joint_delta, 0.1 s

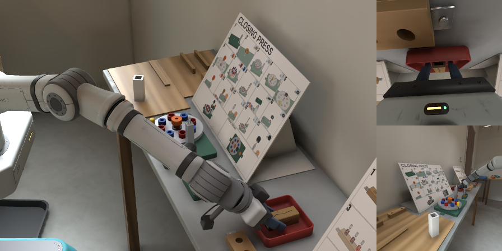R joints 32 66 45 48 50 -80, 834 -332 18, 65 26 -71, -38 93 -1, 43. Torso joints 383. Camera 666 -1383 991, -2 83 -56, 100 1 -2

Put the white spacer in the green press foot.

R506465524494511506500
